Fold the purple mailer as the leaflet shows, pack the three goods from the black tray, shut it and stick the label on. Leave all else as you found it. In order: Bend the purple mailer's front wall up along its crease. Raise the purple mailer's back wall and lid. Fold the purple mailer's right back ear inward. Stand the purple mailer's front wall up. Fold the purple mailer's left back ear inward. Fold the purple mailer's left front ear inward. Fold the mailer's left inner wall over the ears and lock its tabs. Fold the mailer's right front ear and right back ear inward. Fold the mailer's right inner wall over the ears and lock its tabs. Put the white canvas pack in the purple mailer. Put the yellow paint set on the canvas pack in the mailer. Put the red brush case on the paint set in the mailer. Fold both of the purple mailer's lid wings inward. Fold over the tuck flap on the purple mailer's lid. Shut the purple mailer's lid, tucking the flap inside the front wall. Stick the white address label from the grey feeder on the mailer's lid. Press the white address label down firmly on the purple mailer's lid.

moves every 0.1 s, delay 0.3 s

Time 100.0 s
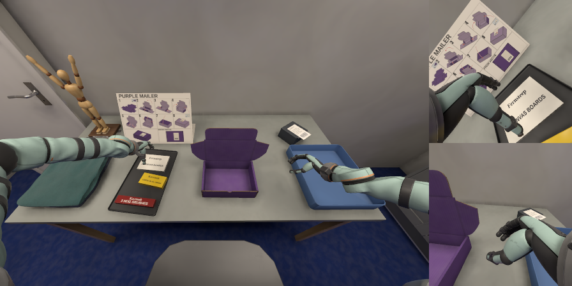C548 R584624329435574517525500597036t512515605i518563606m503564605e640552247 L419645358500600501491501400081t513511603i518410604m504410605e392554283 E500545

Lt499515489i500485488m500486490
Lt499509492m500490492
Lt498504495m500492494
hold
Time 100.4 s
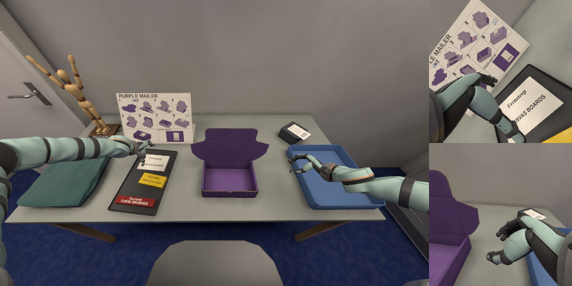C548 R584624329435574517525500597036t512515605i518563606m503564605e640552247 L419645358500600501491501400081t512527594i518395595m503397597e392554283 E500545

Lm500498498
L501507500t502496504i500505504m500506504
L502521501t502496504m500506504
L503529502i500505504m500505504
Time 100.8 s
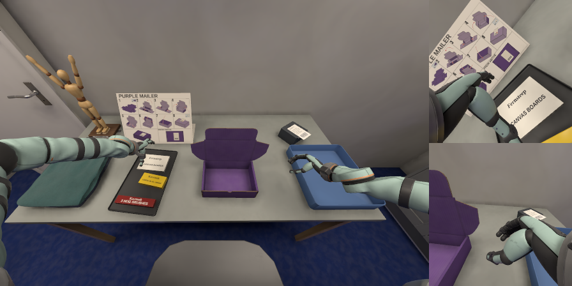C548 R584624329435574517525500597036t512515605i518563606m503564605e640552247 L419645358500600501491501400081t511531589i518390590m503389591e392554283 E500545

L502528502t501497502i500505504m500504504
L501523502i500504503m500504503
L501517500t500498501
L500513499t500497502
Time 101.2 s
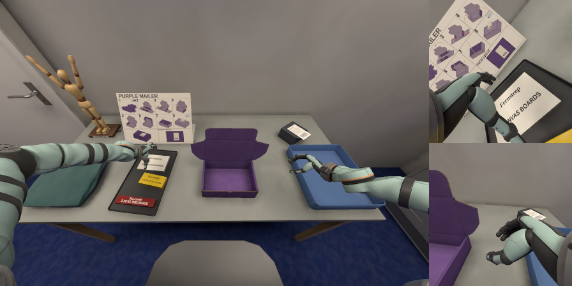C548 R584624329435574517525500597036t512515605i518563606m503564605e640552247 L420656359500600501491501400081t513527593i518396595m503396596e396563285 E500545

L499512499t500497502
L500509499t500501500i500501501
Lt500496502i500505503m500503501
Lt500499500i500501500m500500501
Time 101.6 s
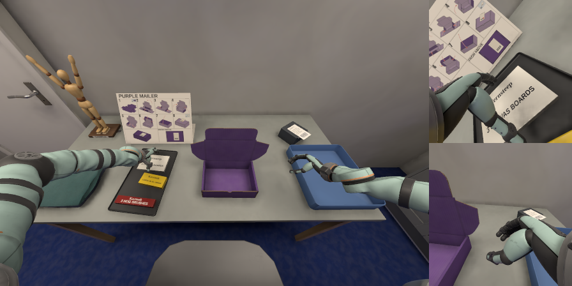C548 R584624329435574517525500597036t512515605i518563606m503564605e640552247 L421664359500600501491501400081t513523596i518399597m503399598e400569286 E500545

Lt500494503i500503501m500502501
L500499499t500500501i500501501m500501501
Lt500497502i500502502m500505503
Lt500497502i500502502
Li500504503m500504503
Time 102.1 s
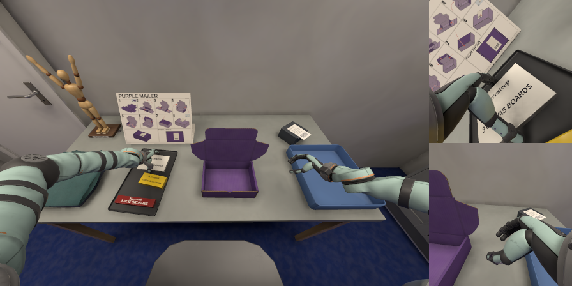C548 R584624329435574517525500597036t512515605i518563606m503564605e640552247 L421665359500600501491501400081t513520597i518402598m504400599e400571286 E500545

Lt500497502i500505503m500504503
Li500505503m500505503
Lt500503498i500501500m500506502
Lm500507502
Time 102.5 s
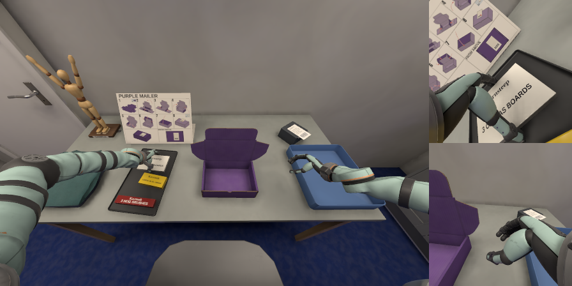C548 R584624329435574517525500597036t512515605i518563606m503564605e640552247 L421665359500600501491501400081t513518599i518404601m503405602e400571286 E500545

hold
hold
Lm500506501
hold
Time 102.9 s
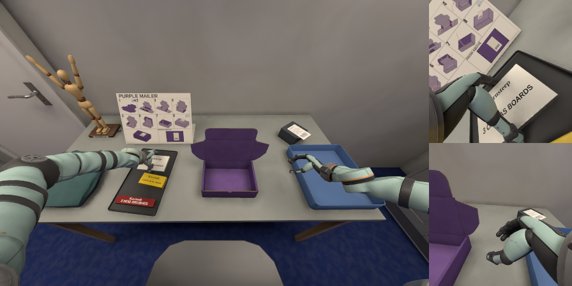C548 R584624329435574517525500597036t512515605i518563606m503564605e639552247 L421665360500600501491501400081t513520598i518406601m503407604e400571286 E500545

hold
Lt500496502i500502501m500501500
Lt500490505i500507503m500504501
Lt500484505i500511503m500507501
Lt500484505i500511503m500509502
Lt500484504i500512503m500511502
hold
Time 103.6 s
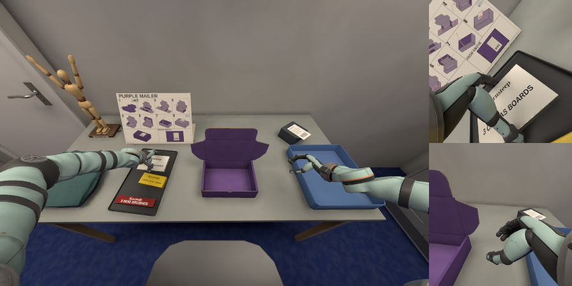C548 R584624329435574517525500597036t512515605i518563606m503564605e639552247 L421665360500600501491501400081t513517600i518408602m503409604e400571286 E500545

hold
L500497499t500487503m500512502
L500493499
L499484499e496485502
L499474498
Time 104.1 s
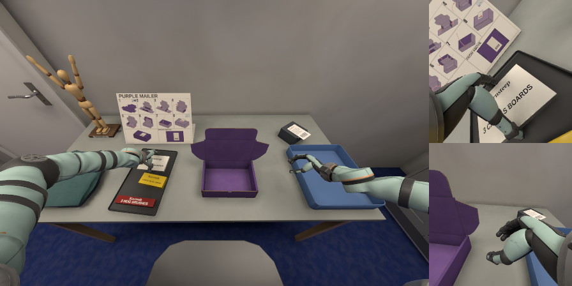C548 R584624329435574517525500597036t512515605i518563606m503564605e639552247 L421665360500600501491501400081t513515601i518408602m503409604e400570286 E500545

L501463498
L504456496t498488503i499513504
L514460489500499500500
L525468482500498500500
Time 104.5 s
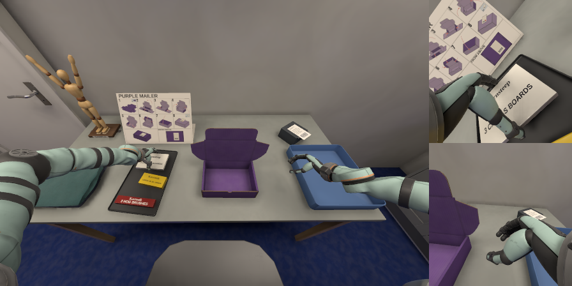C548 R584624329435574517525500597036t512515605i518563606m503564605e640552247 L421654359500600501491501400081t514515601i518408602m503409605e396561285 E500545

L534478477500497500500
L539487473499497500500e500499500
L541491472499497500500e504501504
L542492473500497499500t497488503i500512503e508506507
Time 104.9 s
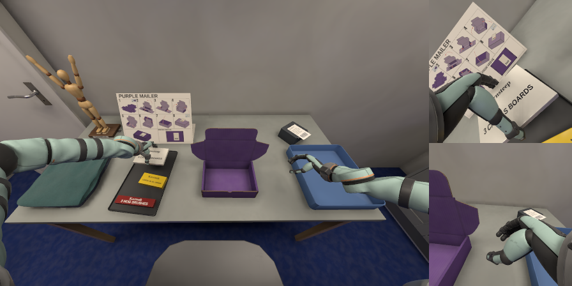C548 R584624329435574517525500597036t512515605i518563606m503564605e640552247 L429641354500600502493502400081t514516601i517409603m503410605e391554282 E500545

L543494474500497499500e512509510
L544495476500497500500e517510514
L545496480e522512517
L546498484e526514518
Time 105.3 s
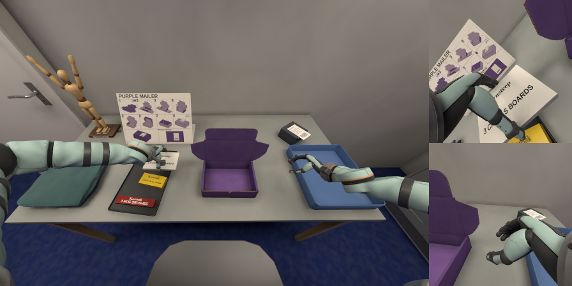C548 R584624329435574517525500597036t512515605i518563606m503564605e639552247 L447638343500600501498501400081t513516601i517409603m503410605e394556284 E500545

L547500486e531515519
L548501487e535515519
L548501490e538515517
L548501493e540514515
